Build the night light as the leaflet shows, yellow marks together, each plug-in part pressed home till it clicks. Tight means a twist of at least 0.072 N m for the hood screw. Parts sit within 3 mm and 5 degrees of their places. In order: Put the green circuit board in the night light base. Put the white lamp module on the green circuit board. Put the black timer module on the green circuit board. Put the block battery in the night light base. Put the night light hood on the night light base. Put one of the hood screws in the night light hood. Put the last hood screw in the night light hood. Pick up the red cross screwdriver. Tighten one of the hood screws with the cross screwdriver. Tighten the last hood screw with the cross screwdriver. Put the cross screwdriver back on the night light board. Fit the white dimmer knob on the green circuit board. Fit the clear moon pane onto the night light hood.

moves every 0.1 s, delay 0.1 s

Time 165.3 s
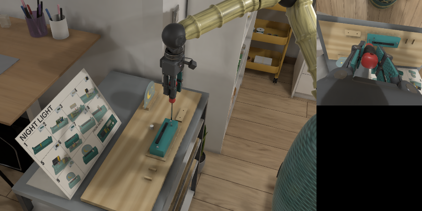C541 R511698497501600499449500414031e619619546

R500504500
R500505500500502500500
R500505500500512500500e500498498
R500503499501525500500e502490491
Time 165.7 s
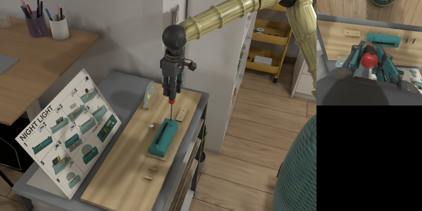C541 R511699497500600499446499416031e619619546

R500503499501540500500
R501503500500551500500e504476475
R501504500500547500500
R501504499501534500500e501484481
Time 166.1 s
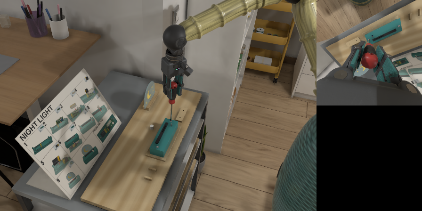C541 R511699497499600499408499461031e621612539

R499503500501519499500e499492489
R499503501500508499500
hold
hold
